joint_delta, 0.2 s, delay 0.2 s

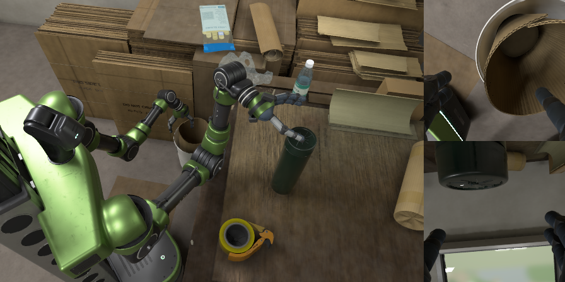R joints -19 70 99 -102 -105 -89, 630 -269 1084, 68 -68 -28, 71 71 0, 123, tips 0 -71 145, 12 70 147, -12 70 147. L joints 24 22 79 31 -81 140, 594 379 380, -13 -14 -98, 93 -35 -8, 104, tips 0 61 146, 12 -60 146, -12 -60 146. Torso joints 168. Camera 78 -581 1781, 35 46 -82, 81 -59 2

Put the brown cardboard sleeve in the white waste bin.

R500500500500500500501t500500500i500500500m500500500 L537397608526550375486t500492501i500507501m500507501
